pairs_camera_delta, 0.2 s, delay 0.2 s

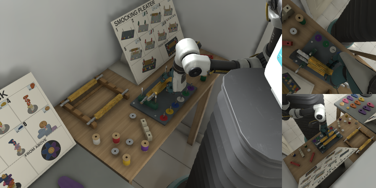R 102 -43 1053, -62 14 77, 51 82 26, 17, tips 14 31 124, 23 63 125, 6 63 126, -10 43 56, -22 42 51. Base. Camera 789, 3 -70 -71

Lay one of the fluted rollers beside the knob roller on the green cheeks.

position x=+1 y=+3 z=+3 rotation rx=+0.0 ry=+0.1 rz=+0.1 grip=-15 thumb thumb_x=+0 thumb_y=+19 thumb_z=-6 index index_x=-1 index_y=-11 index_z=-4 middle middle_x=-1 middle_y=-13 middle_z=-6 ring ring_x=+0 ring_y=+0 ring_z=+0 little little_x=+1 little_y=-1 little_z=+1 | base forward=+0 left=+0 turn_left=+0.0
